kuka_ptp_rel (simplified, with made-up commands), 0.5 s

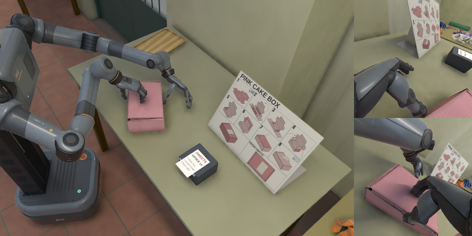R joints 59 40 -66 119 34 -92 84, 534 3 109, -2 0 -100, 100 -1 -2, 57, tips 17 10 124, 27 84 125, 6 83 124, -16 84 121. L joints 58 24 -44 57 78 -48 35, 732 -9 49, -23 -68 -70, -97 15 18, 96, tips 17 10 122, 29 -105 124, 6 -107 124, -18 -107 121. Torso joints 579. Base. Camera 637 -958 1107, 6 63 -77, 99 -10 0

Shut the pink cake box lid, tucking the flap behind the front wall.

R: PTP_REL {A1 1.78, A2 -2.30, A3 4.31, A4 -5.92, A5 11.98, A6 -1.97, A7 -4.80}
R: GRIP(57.4)
L: PTP_REL {A1 0.02, A2 -0.02, A3 0.01, A4 -0.07, A5 0.03, A6 -0.01, A7 -0.05}
L: SET_thumb({thumb_x 0.4, thumb_y -4.7, thumb_z 1.1})
